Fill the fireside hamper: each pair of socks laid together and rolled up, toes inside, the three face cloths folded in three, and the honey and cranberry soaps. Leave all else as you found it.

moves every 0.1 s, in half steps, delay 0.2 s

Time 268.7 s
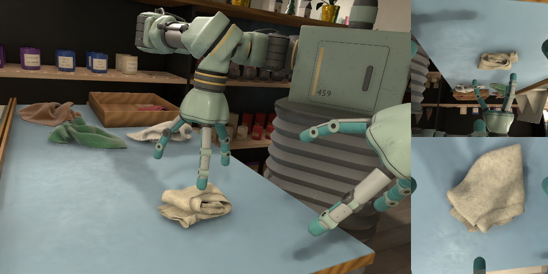C516 R499555397494600499592506461142t500418646i571541647m429541646e469494459 L547539350467577555446532422142t500582647i571459647m429459647e629497352

R502504500498542496500
R502504500498542496500
R502506500498542496500
R502504500498542494500
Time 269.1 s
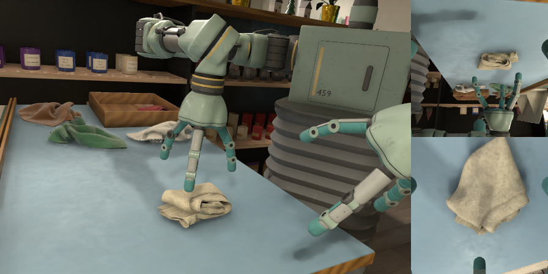C516 R499556397496600500578503438142t500418646i571541647m429541646e468497459 L547539350467577555446532422142t500582647i571459647m429459647e629497352

R502506500498540496500
R500502500498528496500
hold
R502496502500502500500
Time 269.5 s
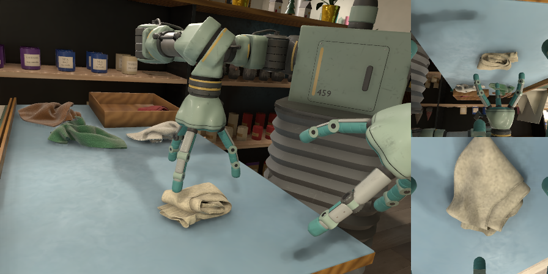C516 R499558397499600500560501420142t500418646i571541647m429541646e468501460 L547539350467577555446532422142t500582647i571459647m429459647e629497352

hold
hold
R502498500
R502502500
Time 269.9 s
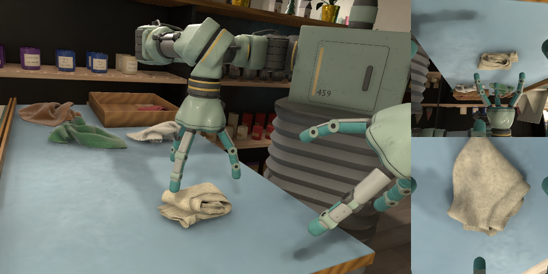C516 R499558397499600500557500418142t500418646i571541647m429541646e468502460 L547539350467577555446532422142t500582647i571459647m429459647e629497352

R502508502
R502512502
R502512502
R502510502
R502510502
